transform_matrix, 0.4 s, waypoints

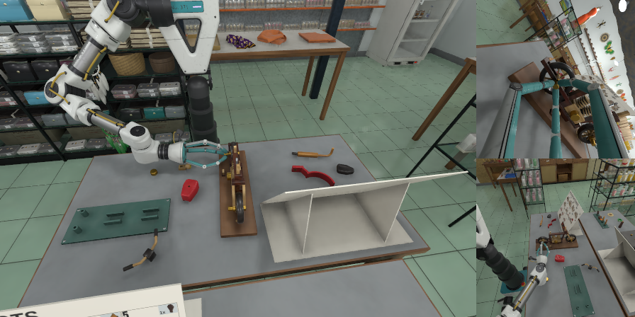R 368 79 864, 9 99 -10, 87 -3 50, 8, tips 0 -9 200, 9 6 200, -10 6 200. Base. Camera 961 45 1411, -71 10 -69, 14 99 0
matrix: -0.492 0.866 0.089 0.368 0.134 -0.025 0.991 0.079 0.860 0.499 -0.104 0.864; gripper: 0.008; thumb: 0.000 -0.009 0.200; index: 0.009 0.006 0.200; middle: -0.010 0.006 0.200
base: 0.000 0.000 0.000

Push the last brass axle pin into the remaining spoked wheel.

matrix: -0.495 0.864 0.087 0.369 0.135 -0.022 0.991 0.086 0.858 0.502 -0.106 0.864; gripper: 0.000; thumb: 0.000 0.004 0.195; index: -0.003 -0.003 0.194; middle: 0.005 -0.006 0.193
